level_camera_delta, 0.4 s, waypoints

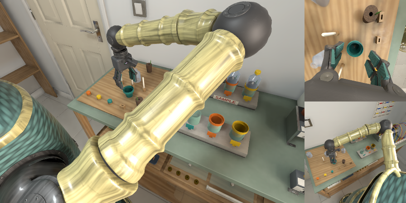R -157 520 681, 1 100 0, -75 0 -66, 72. Camera 627, -3 70 71, 100 5 0

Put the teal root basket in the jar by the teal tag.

R502546501
